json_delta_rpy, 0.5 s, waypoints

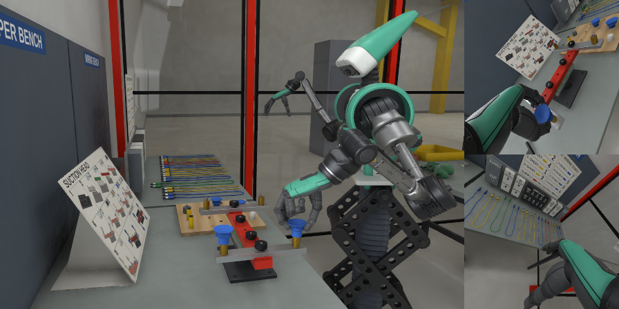R 376 -481 304, 0 0 -100, 100 0 0, 96, tips 15 -12 123, 21 106 124, 4 106 125, -13 107 122, -28 104 102. L 266 594 148, 6 3 -100, -99 12 -6, 26, tips 16 -26 124, 24 -68 125, 6 -68 125, -10 -43 56, -22 -42 51. Base. Camera 279 1348 463, 18 -96 -20, -98 -18 1

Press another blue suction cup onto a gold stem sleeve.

{"right": {"position": {"x": 0.3, "y": 0.2, "z": 0.1}, "thumb": {"thumb_x": -0.1, "thumb_y": 0.0, "thumb_z": 0.0}}, "left": {"position": {"x": 0.2, "y": 0.1, "z": -0.3}, "rotation": {"roll": 0.0, "pitch": -0.1, "yaw": 0.0}, "grip": 0.50, "thumb": {"thumb_x": -0.2, "thumb_y": 12.0, "thumb_z": 0.1}, "index": {"index_x": 0.3, "index_y": -11.9, "index_z": 0.1}, "middle": {"middle_x": 0.0, "middle_y": -12.7, "middle_z": 0.0}, "ring": {"ring_x": 0.0, "ring_y": 1.0, "ring_z": 4.0}, "little": {"little_x": 0.0, "little_y": 1.0, "little_z": 4.0}}, "base": {"forward": -0.2, "left": 0.1, "turn_left": 0.0}}
